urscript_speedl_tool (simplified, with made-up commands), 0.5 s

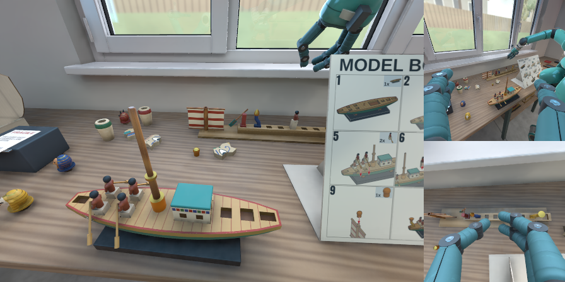R 242 53 433, -3 82 56, 100 6 -4, 12, tips 0 -15 146, 12 14 147, -12 14 147. L -391 -143 -50, 63 11 77, 77 1 -64, 126, tips 0 75 145, 12 -74 147, -12 -74 147. Base. Head -20 33. Camera 290, 0 55 84, 100 0 0

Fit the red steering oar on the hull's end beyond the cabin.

right: speedl(in_tool([0.000, 0.000, 0.000, 0.00, 0.00, 0.00]), a=5)
right: rq_move(230)
right: set_thumb([0.000, 0.000, 0.000])
right: set_index([0.000, 0.000, 0.000])
right: set_middle([0.000, 0.000, 0.000])
left: speedl(in_tool([0.000, 0.000, 0.000, 0.00, 0.00, 0.00]), a=5)
left: rq_move(0)
left: set_thumb([0.000, 0.000, 0.000])
left: set_index([0.000, 0.000, 0.000])
left: set_middle([0.000, 0.000, 0.000])
set_base([0.034, 0.074, -0.065])
set_head([0.00, 0.00])
